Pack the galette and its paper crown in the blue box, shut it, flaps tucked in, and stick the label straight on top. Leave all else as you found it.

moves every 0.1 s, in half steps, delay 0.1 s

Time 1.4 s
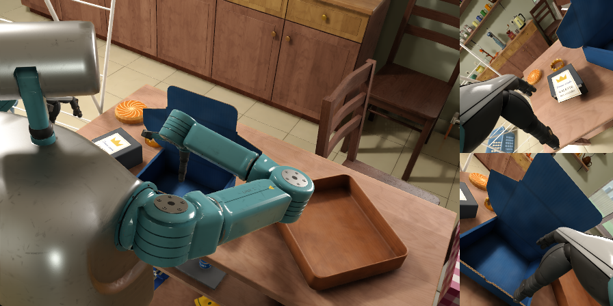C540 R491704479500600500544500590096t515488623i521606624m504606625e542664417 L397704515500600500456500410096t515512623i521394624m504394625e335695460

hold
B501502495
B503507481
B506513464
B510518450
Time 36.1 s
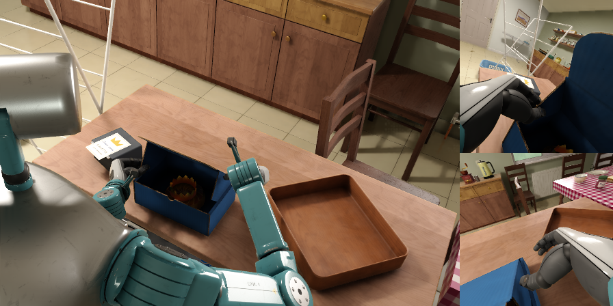C540 R523710478453569554587530539060t515509624i521584625m504584625e539688373 L456720493563535569574500432000t516461624i522447626m504448625e376714424

R477512592499474524500 Lt499485495
R447522582497478520500
R426528573496482516500
R413530566497484514500
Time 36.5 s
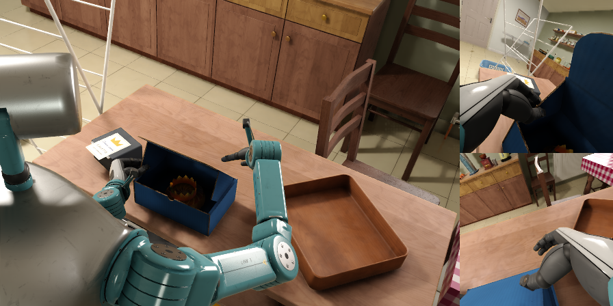C540 R518711497432560542572544553060t515509624i521584625m504584625e532683390 L456720493563535569574500432000t516461624i522447626m504448625e376714424

R410528560499486513500
R413528554499486510500
R420530547499488510500 Lt499488496i499509496m500502499
R442532522499492507500 L500502500t500496499i500503499m500501500
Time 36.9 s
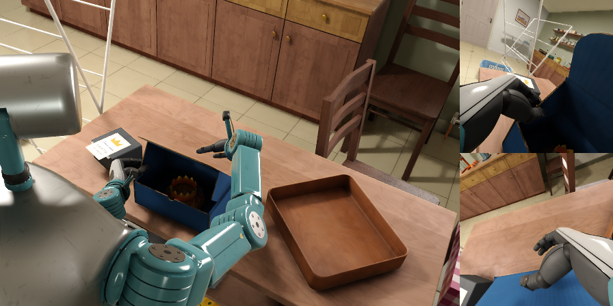C540 R499716509422553532560552560060t515509624i521584625m504584625e517678405 L456720493563536569574500432000t516461624i522447626m504448625e376714424

R466530495 L500502497t500501500i500499500m500499500
R489520489 Lt500501500i500499500m500499500
R499508493 L499502493t500502500i500498500m500498500
R500504497 L493500487t500502500i500498500m500497500
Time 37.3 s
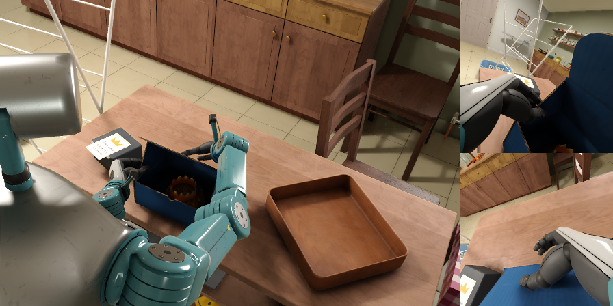C540 R491722511419551529556554562060t516509624i521584625m504584625e510678408 L456720493563536569573500432002t516463625i522445626m504446626e376714423

L489498477t500505499i500494499m500493499
R497504497 L483496463t499510500i499488499m500488500
R497504497t497501500 L477496449t499513500i499486499m500486500
R497506497 L475498437504500507500t499510500e474508472
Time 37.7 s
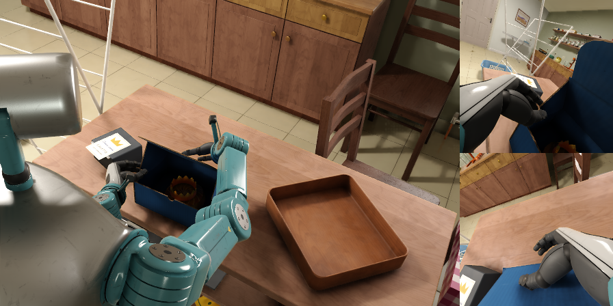C540 R491722510419551529557554562060t517509624i521584625m504584625e511679408 L454720488564536568573500432012t516467624i522439626m504440625e373715420

R499506496t496500500 L482502429511500517500t500505500i500495500e481508473
L495508436516500524500i500499500e498506476
R497508497t495500500 L507510448519500530500e513506482
R497508497t494500500 L512512453520500531500e518504484
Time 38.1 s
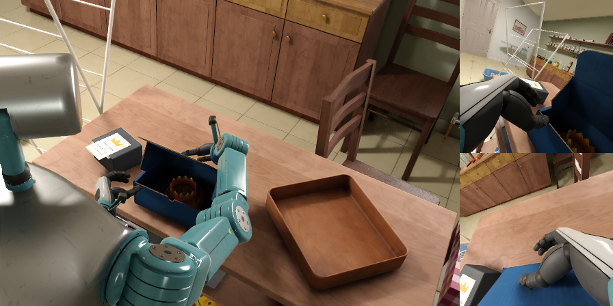C540 R490722510419551529556554562060t518509625i521584625m504584625e511680407 L450720474560538571572513432032t515477624i521429625m504430625e369717414

R497508494 L512514456520498531500e521504484
R497508494503498497500t493501499 L512514456519498532500
R496512493503498494500e510508490 L512512456520500534500
R497510494507496490500t493501499 L514512457521500532500
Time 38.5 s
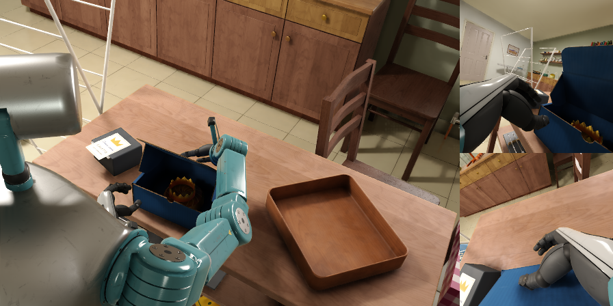C540 R490723509419551529556554563060t517509625i521584625m504584625e511681406 L452723464549540577567539437032t515477625i521429625m504429625e374717411

R497508494511496486500 L514512463520500531500
R496508493514494483500 L515508467519500532500
R494510492514494480500 L517508472519500532500
R493514493515494479500 L520506477520500531500
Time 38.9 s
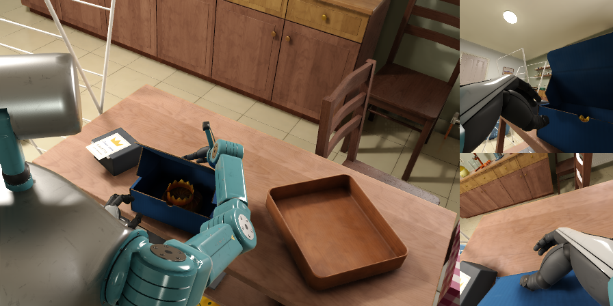C540 R490724508423556531559544568060t516509624i521584625m504584625e514684403 L455725456540539583555563445032t515477625i521429625m504429625e378718408

R494514494515496479500 L520504480520500531500
R494514494515496479500 L520502483519498532500
R494514494514496480500 L520502486517500531500
R496512496511498483500 L517502489514500525500
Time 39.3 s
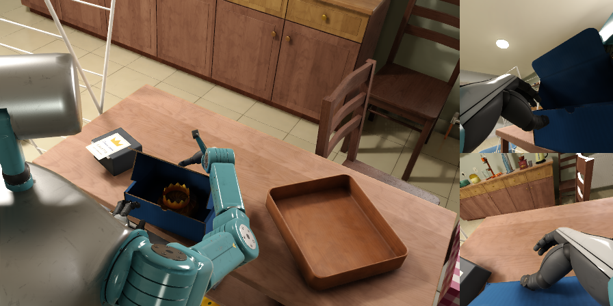C540 R488726508431563535562527574059t515510624i521584625m504584625e515688400 L459726452530535589538581455032t515477625i521429625m504429625e383718407

R497510497508498489500 L513502493513500518500
R497512497t496498500 L506502497507500510500
Rt496497500
R499510496500500497500 L500500500
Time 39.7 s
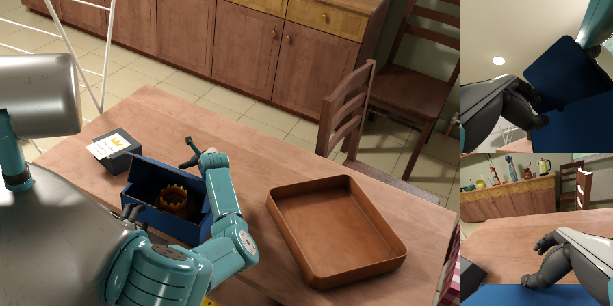C540 R488727507435566538563518576058t515511624i521584625m504584625e515689398 L461726450525530592525590463032t515477625i521429625m504429625e385717407

Rt496496500
hold
R499508499t495495500 L501504501
R500504500496500504500 L507522504
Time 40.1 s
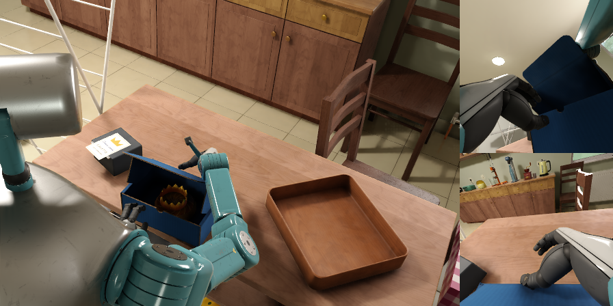C540 R488727507435566538563517576058t516511624i521584625m504584625e515690398 L461726450525531592525589463032t515477625i521429625m504429625e385718407

R500500503492500509500 L516542510e531496503
R503492506490502513500t495496500 L521554513e544490512
R506488506490502516500 L523550517e548488511
R507488507489502517500t502500500 L520532522
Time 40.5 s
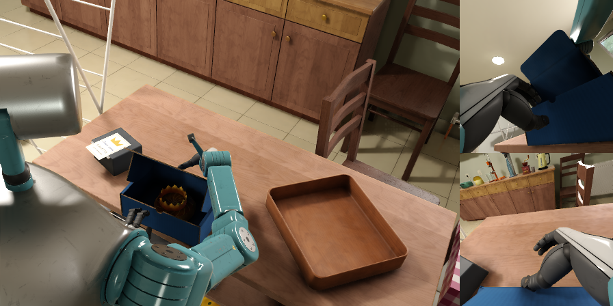C540 R488727508432564535562525574062t511508624i521584625m504584625e515688399 L464734452525530592525590463032t515477625i521429625m504429625e391717408

R507488507489502517500t504503500 L519516527
R504490507487504516500 L516504530e520490517
R504492507487504516500 L514502531e517490525
R507490510487504516500t501501500 L514500531e517490522
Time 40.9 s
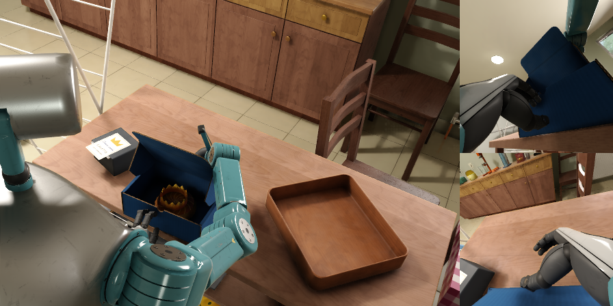C540 R489724509425558531560539570061t514508624i521584625m504584625e514684403 L468738457525530592526589463032t515477625i521430625m504429625e398714410

R510490513489504514500 L514500531
R510488515492504511500 L513500530
R507490513493504510500 L514500528
R504492510 L514500528
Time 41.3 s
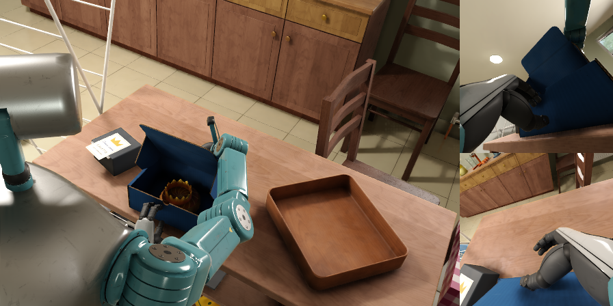C540 R491722511420552529557551565060t515509624i521584625m504584625e511679408 L471738463525530592525589463032t515477625i521430625m504429625e402712414

L513500527i500499501
L509500517
Le504496510
Rt498496500 L500502503
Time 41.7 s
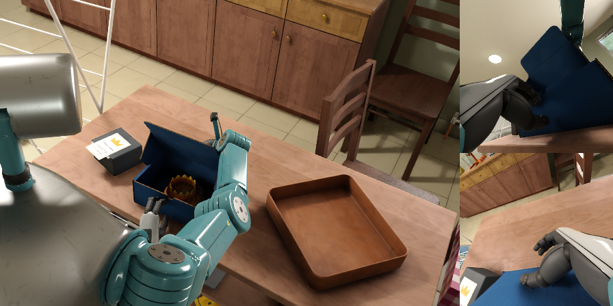C540 R491720513419551529556553564057t517512625i521584625m504584625e510676410 L473738468525530592526589463031t515477625i521431625m504429625e405711415

hold
R500502497t497495500 Li501498500
R499506493497502500500
R499508490t496494500
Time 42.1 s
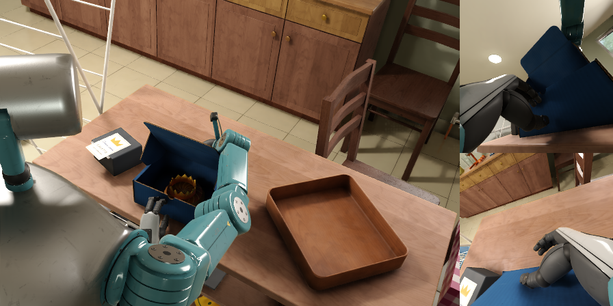C540 R491720512419551530556553564057t517512625i521584625m504584625e510676410 L473738468525530592526589463031t515477625i521431626m504429625e405711416

R497510486497500500500
R493512484t494493499
R491516483 Li500498500
R493518484t493492499
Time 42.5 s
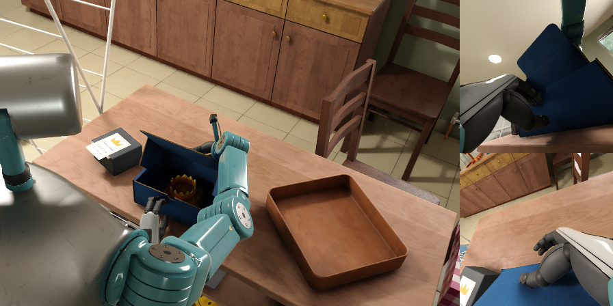C540 R491721511419551530557554562057t518512625i521584625m504584625e512679408 L473738468525530592526589463032t515477625i521430625m504429625e405711416

R491518486506496491500t492492499
R491516486513494484500t491492499 Li500497501
R491514489515492479500t490492499
R493516490515492479500
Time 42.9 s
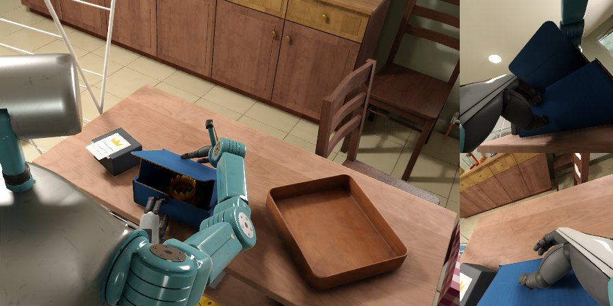C540 R490723508421553531559549565059t519510624i521584625m504584625e514683404 L473738468525530592526589463032t515477625i521430625m504429625e405711416

R493514490514494480500t490493499
R494514492511496483500t490495499
hold
R497510497501498496500t491498500e504500496
